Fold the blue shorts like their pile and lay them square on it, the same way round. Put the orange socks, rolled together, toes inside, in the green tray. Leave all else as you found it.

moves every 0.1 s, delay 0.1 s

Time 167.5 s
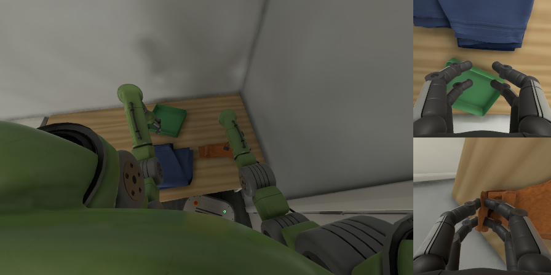C561 R549681325547576454446566553000t518494648i518510646m482507645r482490648e537614283 L424658352499600500401499484032t518524647i518476646m482476646r482524646e447617281

R489506510493500493500
R490508509494499494500
R492507508496499496500
R494508505498500498500
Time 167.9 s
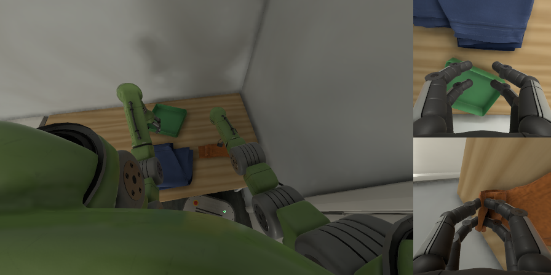C561 R545683329555564446454577544000t518494648i518510646m482506645r482490648e530610297 L424657351499600500401499484032t518524647i518476646m482476646r482524646e448617281

R496508503499500499500
R497506501499500499500e493485516
R499503498e495484511
hold
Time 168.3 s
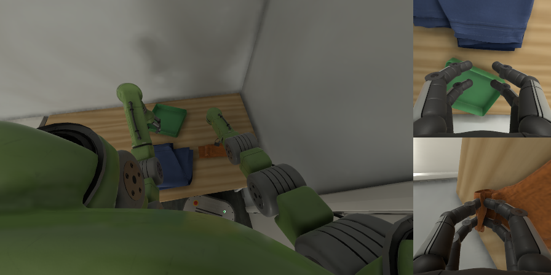C561 R543685331556561445456579543000t518494648i518510646m482506645r482490648e527605303 L425657351499600500401499484032t518524647i518476646m482476646r482524646e448616281

R501499498
hold
hold
hold
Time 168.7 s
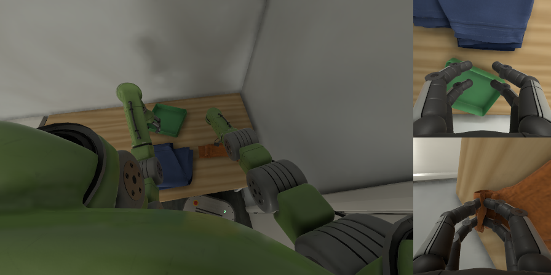C561 R543685331556562445455579543000t518494648i518510646m482506645r482490648e527605303 L425657351499600500401499484032t518524647i518476646m482476646r482524646e448616281

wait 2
R499500501503500502500
R497500503505500505500
R498501502506500506500
R498500502506500506500e507513483
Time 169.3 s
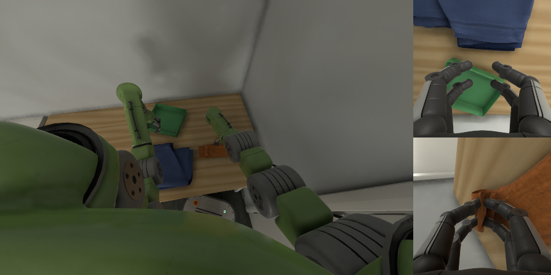C561 R542686332553567448452574546000t518494648i518510646m482506645r482490648e529607299 L425657351499600500401499484032t518524647i518476646m482476646r482524646e448616281

R498502501506500506500
R498503501506500505500
hold
R500500499501500501500
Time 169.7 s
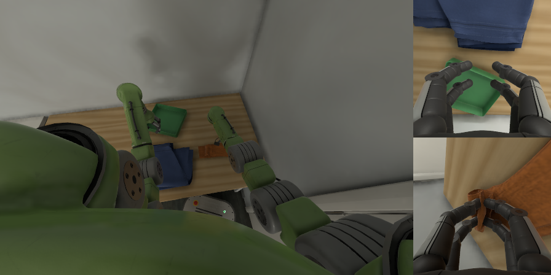C561 R540688334548575454447566552000t518494648i518510646m482507645r482490648e532612294 L424657352499600500401499484032t518524647i518476646m482476646r482524646e447617281

R501500499
R501500499
hold
hold
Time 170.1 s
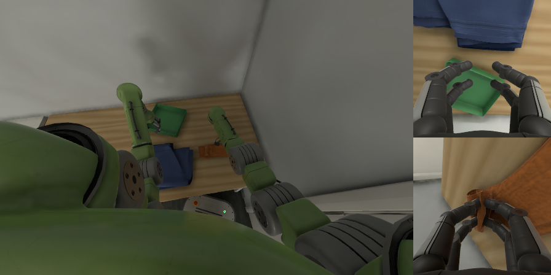C561 R540688334547575454446566552000t518494648i518510646m482507645r482490648e532612294 L425657352499600500401499484032t518524647i518476646m482476646r482524646e448617281

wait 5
R501499498
Rt500524485i500468481m500472483r500534478
R501499497t500503495i500490494m500494496r500511492
R501498497t500483498i500513499m500517501r500487498
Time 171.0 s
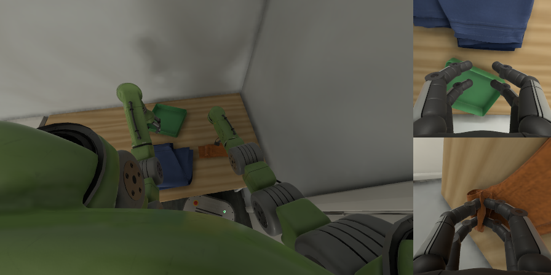C561 R540688333547575454446566552001t518493648i518510646m482507645r482490648e532612293 L425657352499600500401499484032t518524647i518476646m482476646r482524646e448617281

R501497498500499500500t500478499i500520501m500523502r500481499
R501497499t500477500i500524502m500526503r500478501
R501497499501500501500t500490500i500513501m500513501r500488501
R501497498t500498500i500504500m500504500r500496500
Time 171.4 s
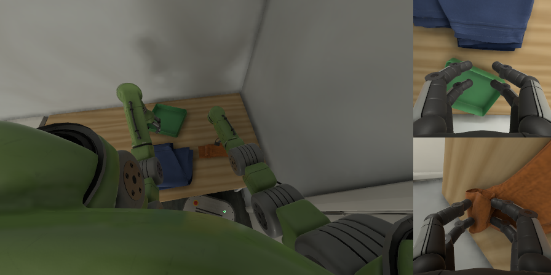C561 R541687333548575454446566552042t518470646i518528646m482529647r482472646e532612292 L424657352499600500401499484032t518524647i518476646m482476646r482524646e448617281

R500496499t500502500m500499500
R499495499501500501500r500501500
R499494500502500502500
R500494500503500503500
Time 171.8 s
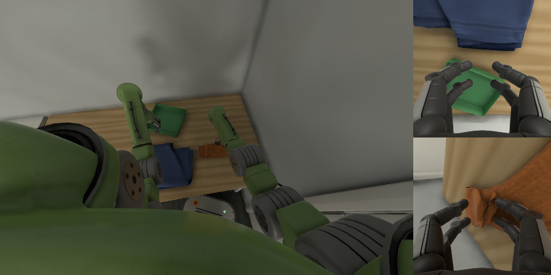C561 R540685333546577456445564553043t518470646i518530646m482530647r482470646e533612291 L424657352499600500401499484032t518524647i518476646m482476646r482524646e448617281

R501492499505500505500
R501491499507500507500
R501490498508500508500
R501491498508500509500
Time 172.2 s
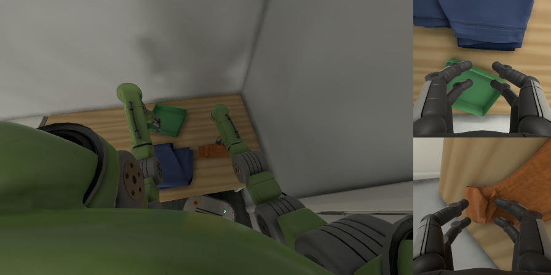C561 R540682334540584462440555558043t518471646i518530646m482529647r482471646e536614283 L425657351499600500401499484032t518524647i518476646m482476646r482524646e448616281

R503492497510500510500e512507476 Le500501501
R504494496511500512500
R506495493511500512500
R508495492511500512500
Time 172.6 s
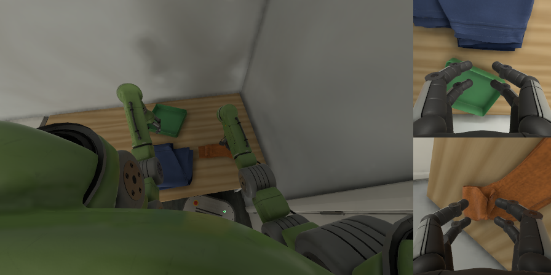C561 R540680333525594476432535565043t518471646i518530646m482529647r482471646e542620271 L424658352500600500401499484032t518524647i518476646m482476646r482524646e447617281

R509495492512500512500
R509497491511500512500
R508499491510500511500
R507500492510500511500
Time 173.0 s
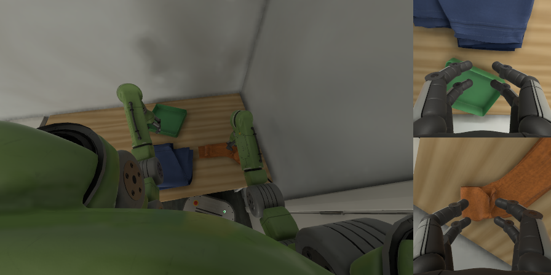C561 R543679331508599492428511569043t518471646i518530646m482529647r482471646e547626258 L424658352499600500401499484032t518524647i518476646m482476646r482524646e447617282

R507501493510500511500
R507502493510500510500
R507503493510501509500
R506503493509501509500
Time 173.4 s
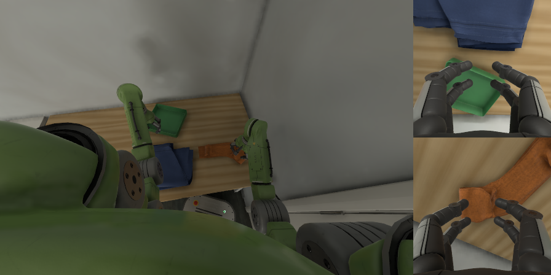C561 R546679328492599507428489569043t518471646i518530646m482529647r482471646e550630246 L424658352499600500401499484032t518524647i518476646m482476646r482524646e447617282

R505502494507500508500
R504502495505500506500
R503502497503500503500
R501501499
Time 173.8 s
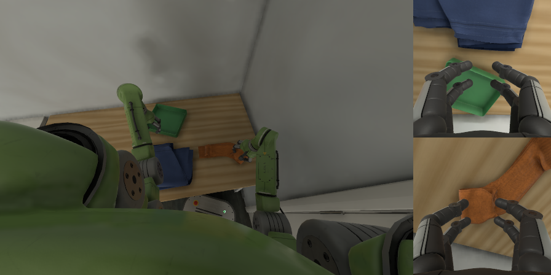C561 R547680327482597517430476567043t518471646i518530646m482529647r482471646e550632240 L424658352499600500401499484032t518524647i518476646m482476646r482524646e447617282

hold
hold
R502501497499501499500
R504503494499501498500
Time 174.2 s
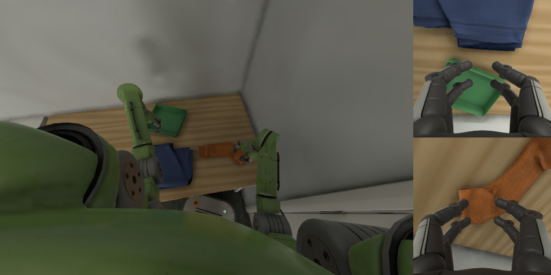C561 R547681327482597517430475567043t518471646i518530646m482529647r482471646e550632240 L424658352499600500401499484032t518524647i518476646m482476646r482524646e447617282

R506506493498502497500
R507507493497503496500
R506509493496502496500
R505511493496501496500
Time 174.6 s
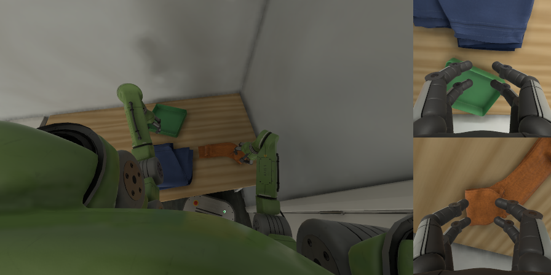C561 R550683324487598514432481570043t518471646i518530646m482529647r482471646e550632240 L424658352499600500401499484032t518524647i518476646m482476646r482524646e447617282

R505512495496501496500
R504512496496500496500
R503512497496500497500
R501512498497500498500
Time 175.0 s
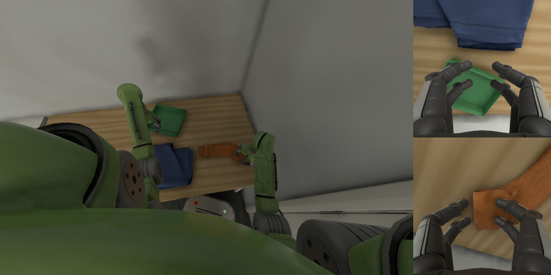C561 R552689322493599508431489572043t518471646i518530646m482529647r482471646e550633241 L424658352499600500401499484032t518524647i518476646m482476646r482524646e447617282

R501511499499500498500
R500508499
R500505498499500499500
hold
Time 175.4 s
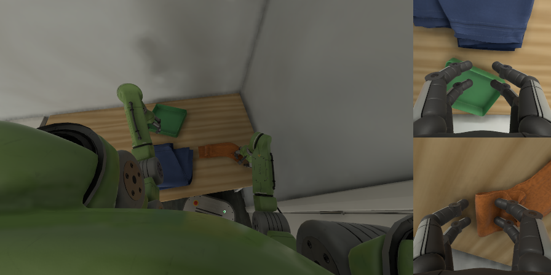C561 R552692323495600506431492572042t518471646i518529646m482529646r482471646e550634242 L424658352499600500401499484032t518524647i518476646m482476646r482524646e447617282

Ri500500501
hold
Ri500501501
Rt500502500i500498501m500498501r500502500
R500504498t500504500i500496500m500496500r500505500
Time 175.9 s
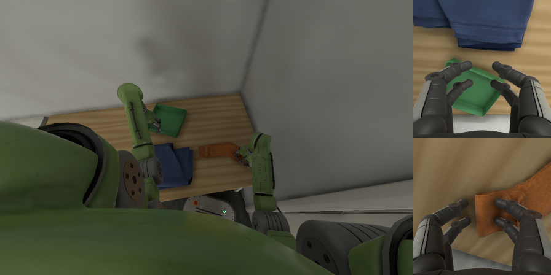C561 R552692323495600506431492572041t518471646i518528646m482529646r482471646e550634242 L425658352499600500401499484032t518524647i518476646m482476646r482524646e447617282

R500504499t500504500
R499504500t500504500i500495500m500496500r500505500
R499504500t500504500m500496500r500505500
R499504500t500504500i500496501m500497501r500505500
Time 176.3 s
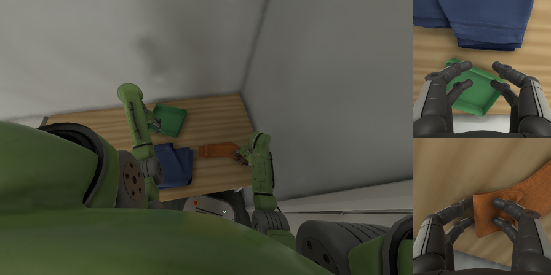C561 R552692324495600506431492572032t518476646i518524646m482524646r482477646e550634243 L425658352499600500401499484032t518524647i518476646m482476646r482524646e448617282

R499504500t500504500i500496501m500497501r500505500
R499504500t500504500m500497501r500505500
R499504500t500504500i500496500m500497501r500505500
R499504500t500504500i500496500m500497501r500505500
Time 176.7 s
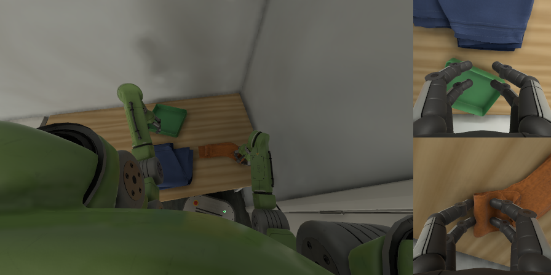C561 R551692325495600506431492572022t518481646i518520646m482520646r482483646e550633244 L425658352499600500401499484032t518524647i518476646m482476646r482524646e448617282

R499504500t500504501i500496501m500497501r500505500
R499504500t500504500m500497501r500505500
R499504500t500505500i500497501m500497501r500505500
R499504500t500505500i500496501m500497501r500505500
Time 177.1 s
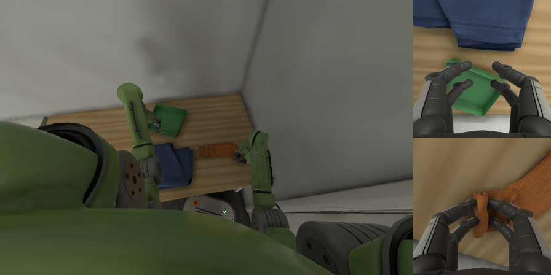C561 R550692325495600506431493572013t518486647i518515646m482515646r482488647e550633245 L425658352499600500401499484032t518524647i518476646m482476646r482524646e448617282

R499504500t500505500i500496501m500497501r500506500
R499505500t500505500i500496501m500496501r500506500
R499505500t500506499i500495500m500496500r500507499
R499505500t500507499i500495500m500495500r500506498
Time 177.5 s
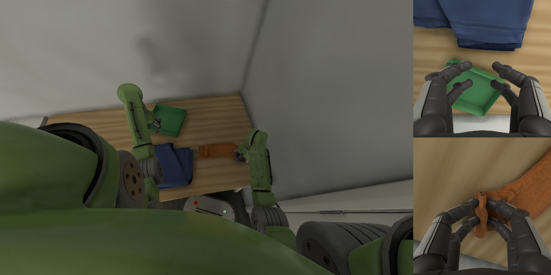C561 R549692326495600506431493572007t518489648i518512647m482512647r482489648e550633246 L425658352499600500401499484032t518524647i518476646m482476646r482524646e447617282

Rt500502499i500501500m500495500r500504498
Rt500513494i500485494m500486494r500519491
Rt500523487i500471484m500472484r500534480
R500505498t500530482i500461475m500462475r500543470
Ri500462475m500463476
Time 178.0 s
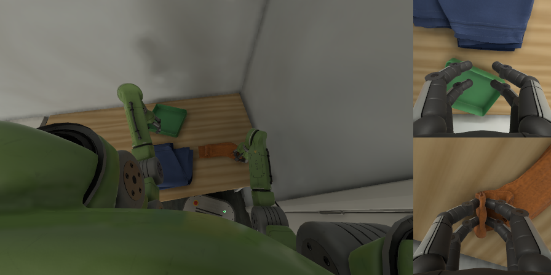C561 R549692327495600506431493572004t518491647i518510646m482510646r482490648e550633246 L425658352499600500401499484032t518524647i518476646m482476646r482524646e448617282

hold
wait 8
R500504498
R500501498498499498500
R499496499496499496500
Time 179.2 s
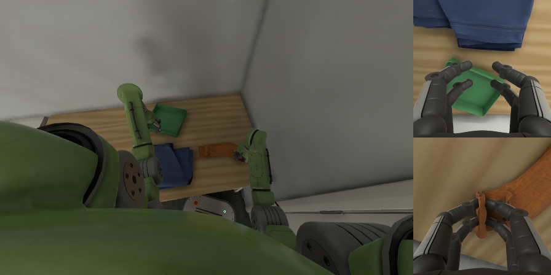C561 R549692326497600505431494572003t518491647i518510646m482510646r482491647e550633247 L425658352499600500401499484032t518524647i518476646m482476646r482524646e447617282

R497492500495499494500
R496488501495498493500
R496486502494497491500
R496486502493497490500
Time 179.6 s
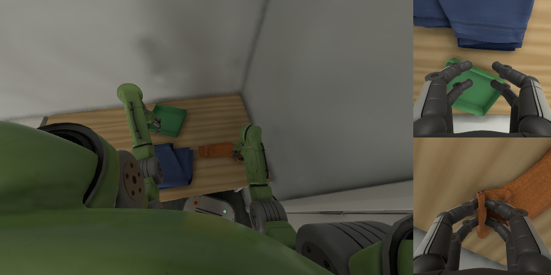C561 R547687327507600497429507570003t518491647i518510646m482510645r482491647e548630251 L424658352499600500401499484032t518524647i518476646m482476646r482524646e447617281

R495487502493496489500
R494488503493496488500i500463476
R494490503492496488500
R493491503492496488500
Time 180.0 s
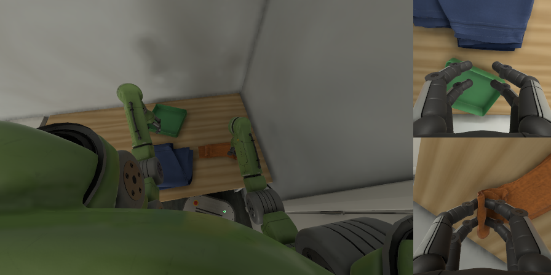C561 R545683328524596487428527564003t518491647i518509645m482510645r482491648e545625260 L424658352499600500401499484032t518524647i518476646m482476646r482524646e447617282

R493491504493496489500
R492492504493496489500
R491493504493495488500
R491494504493495488500
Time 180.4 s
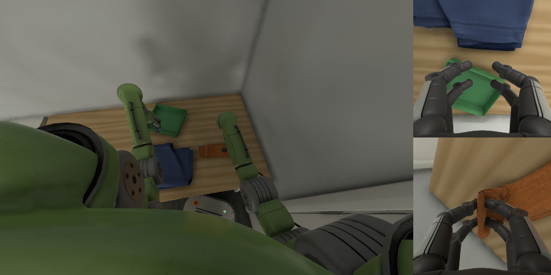C561 R542679330542588479430546555003t518491647i518509645m482509645r482491648e539620269 L424658352499600500401499484032t518524647i518476646m482476646r482524646e447617281

R491494504494495490500m500465478
R492495503495496491500
R493496503496497492500
R494497503496497494500
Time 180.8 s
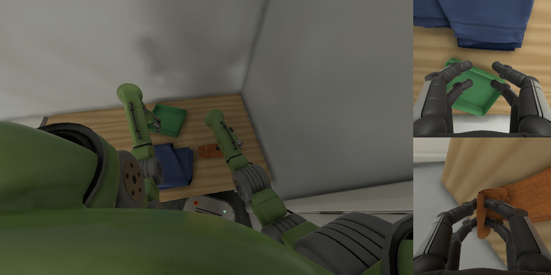C561 R539677331555580475435560547002t518490647i518509645m482509644r482490648e533615276 L425658352499600500401499484032t518524647i518476646m482476646r482524646e448617281

R497498501498498497500
hold
hold
hold
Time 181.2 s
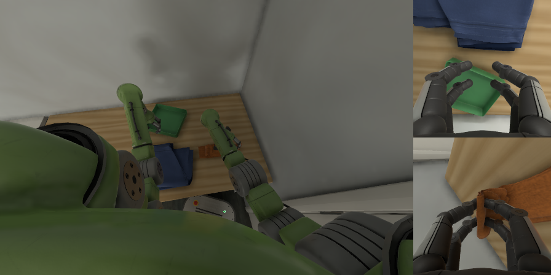C561 R538676332558578475436562545002t518490647i518509645m482509644r482490648e532614278 L425658352499600500401499484032t518524647i518476646m482476646r482524646e448617281

hold
hold
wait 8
R501499499 L500498499
hold
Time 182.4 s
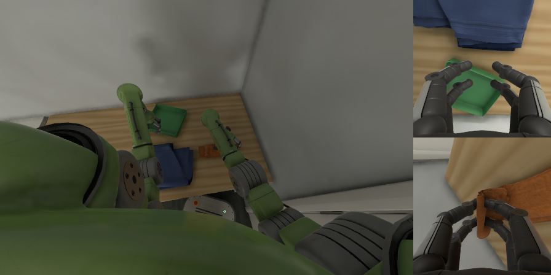C561 R538676332558578475436562545002t518490647i518509645m482509644r482490648e532614278 L425658352499600500401499484032t518524647i518476646m482476646r482524646e447617281

Le499503502
hold
hold
R500498499
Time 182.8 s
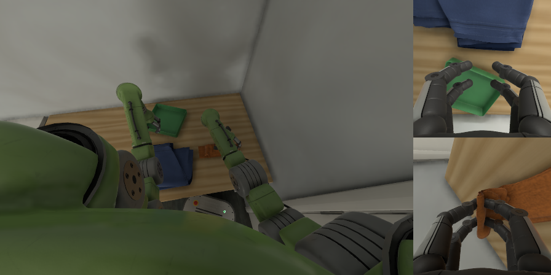C561 R538676332558578475436562545002t518490647i518509645m482509644r482490648e532613278 L424657352499600500401499484032t518524647i518476646m482476646r482524646e447617282

hold
hold
hold
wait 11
R497500501498498498500
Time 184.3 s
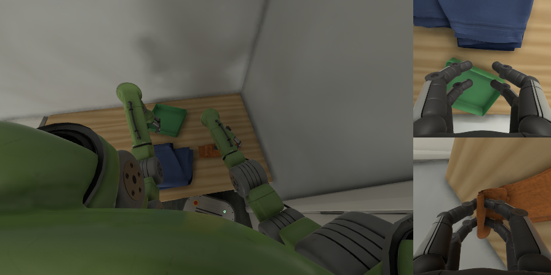C561 R538676332558578475436562545002t518490647i518509645m482509644r482490648e532613278 L424657352499600500401499484032t518524647i518476646m482476646r482524646e447617282

R493501504497496495500
R489503506495495493500
R487504507494494492500
R487504506494493493500
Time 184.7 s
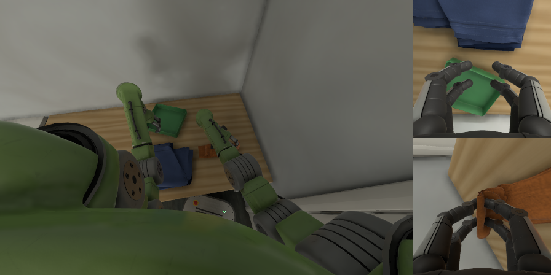C561 R534677335567570474440571536002t518490647i518509645m482509644r482490648e525611285 L424657352499600500401499484032t518524647i518476646m482476646r482524646e447617282

R488505505495493495500
R490508505496493498500
R490510505497493500500
R491511504498493501500
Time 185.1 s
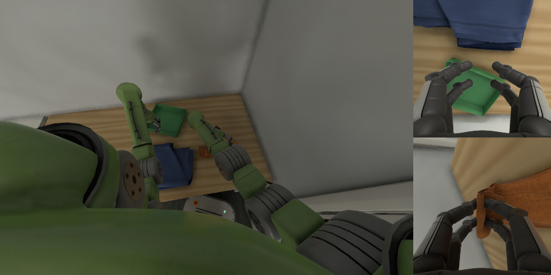C561 R529680337573564476440576525002t518490647i518509645m482509644r482490648e519610290 L424657352499600500401499484032t518524647i518476646m482476646r482524646e448617281

R491510504498494502500
R493509503498495503500
R495507502499496503500
R498505500500498502500
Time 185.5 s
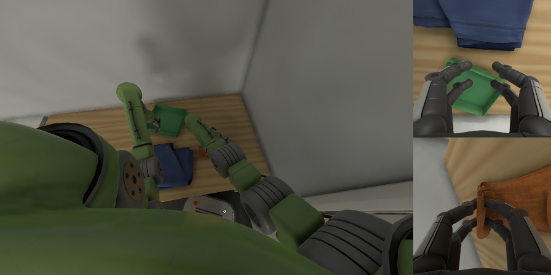C561 R526684339572566479437575518002t519490647i518509645m482509644r482490648e517611291 L425657352499600500401499484032t518524647i518476646m482476646r482524646e448617281

hold
hold
hold
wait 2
R502499498
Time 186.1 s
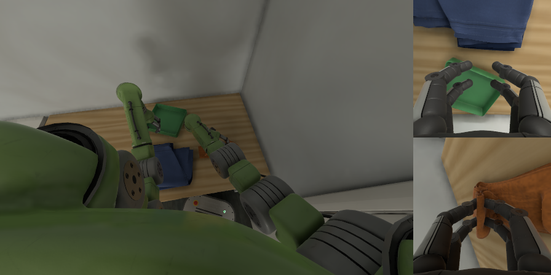C561 R526685339572567480436575518002t519490647i518509645m482509644r482490648e517611291 L424657352499600500401499484032t518524647i518476646m482476646r482524646e448617281

hold
hold
hold
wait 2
R498499499500498502500
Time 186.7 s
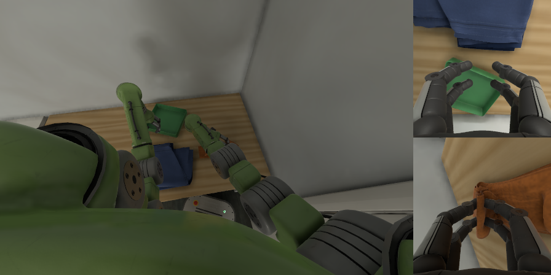C561 R526685339572567480436575518002t519490647i518509645m482509644r482490648e517611291 L424657352499600500401499484032t518524647i518476646m482476646r482524646e448617281

R495499500501497504500
R495500499501498505500
R495501500501498504500
R496503500501498504500
